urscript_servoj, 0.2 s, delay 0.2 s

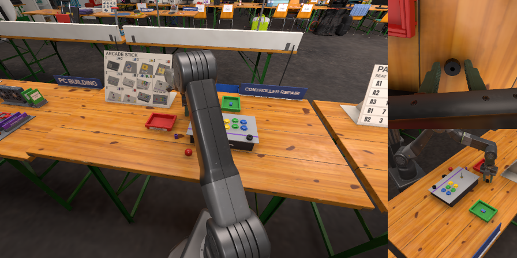R joints -45 55 52 0 74 -75, 571 415 16, 0 0 -100, 87 49 0, 38. Torso joints 380. Base. Camera -93 40 569, 67 33 -67, 45 -90 0
servoj([-0.7806, 0.9536, 0.9034, -0.0014, 1.2834, -1.3051])
rq_move(167)
set_torso([0.380])
set_base([0.000, 0.000, 0.0000])

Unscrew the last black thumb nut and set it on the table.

servoj([-0.7790, 0.9094, 0.8635, -0.0014, 1.3675, -1.3069])
